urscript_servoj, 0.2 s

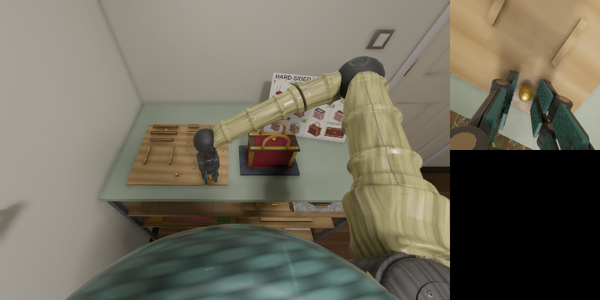R joints 95 31 63 123 80 67 -92, 548 -21 29, 0 0 -100, 9 -100 0, 28. Torso joints 704. Base. Head -10 51. Camera 126 -14 727, 62 -11 -78, -17 -99 0
servoj([1.6498, 0.5436, 1.1019, 2.1390, 1.3928, 1.1735, -1.6125])
rq_move(191)
set_torso([0.704])
set_base([0.000, 0.000, 0.0000])
set_head([-0.1733, 0.8891])

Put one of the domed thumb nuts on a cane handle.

servoj([1.6497, 0.5446, 1.1014, 2.1385, 1.3924, 1.1725, -1.6130])
set_base([0.000, 0.000, 0.0001])
